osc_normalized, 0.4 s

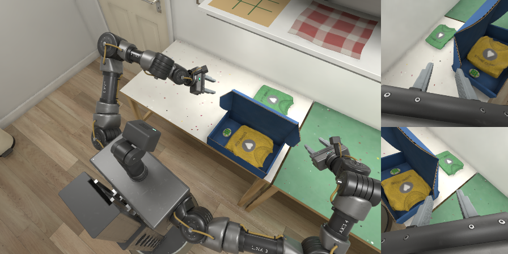R 594 -420 292, 58 55 -61, 82 -44 38, 48. L 559 69 295, 67 -42 -62, -72 -58 -39, 46. Base. Camera -6 -312 1060, 37 35 -86, 67 -74 -1

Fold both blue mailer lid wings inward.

[-0.056, 0.068, -0.004, 0.043, 0.189, -0.263, 0.18, -0.053, -0.082, -0.008, -0.095, 0.175, 0.259, 0.17, 0.000, 0.000, 0.000]
